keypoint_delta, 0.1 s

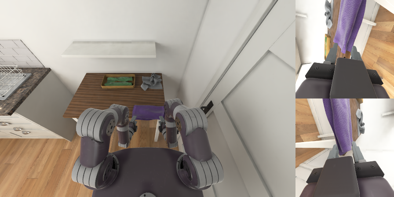R 109 810 406, -21 38 90, 0 -92 39, 44. L -106 808 406, 21 39 90, -1 92 -40, 44. Base. Head 0 52. Camera 845, 0 79 61, 100 0 0

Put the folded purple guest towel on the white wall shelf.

R501501495499504499499495502 L499500495502505498502497502 B500500500
